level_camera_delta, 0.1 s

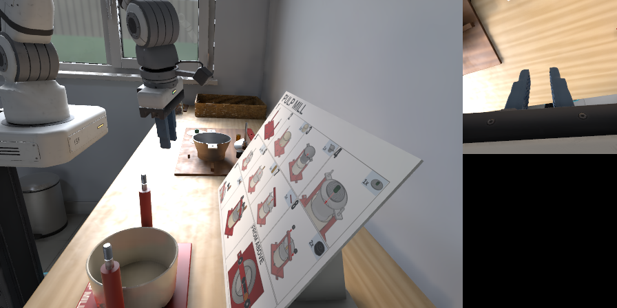R -125 180 542, 4 98 21, -17 21 -96, 24. Base. Camera 1202, 2 36 93, 100 -6 0

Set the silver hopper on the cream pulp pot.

R519502541502481500503 B500500500
